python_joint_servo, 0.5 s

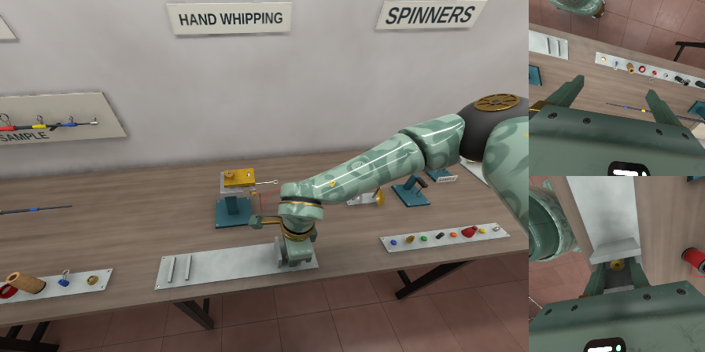R joints 104 28 -120 120 -123 75 -16, 382 -108 30, -1 0 -100, 100 -1 -1, 38. L joints 150 86 -117 116 156 -139 85, 374 431 283, 0 0 -100, 0 100 0, 110. Torso joints 267. Base. Head -8 45. Camera 176 -11 524, 70 -10 -71, -14 -99 0
right.servo_j([1.824, 0.483, -2.100, 2.098, -2.140, 1.313, -0.286])
right.gripper.move(0.038)
left.servo_j([2.620, 1.493, -2.045, 2.032, 2.730, -2.420, 1.486])
left.gripper.move(0.110)
torso.move(0.267)
base.move(0.000, 0.000, 0.000)
head.move(-0.141, 0.786)

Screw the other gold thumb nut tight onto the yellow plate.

right.servo_j([1.805, 0.479, -2.108, 2.084, -2.154, 1.303, -0.281])
right.gripper.move(0.000)
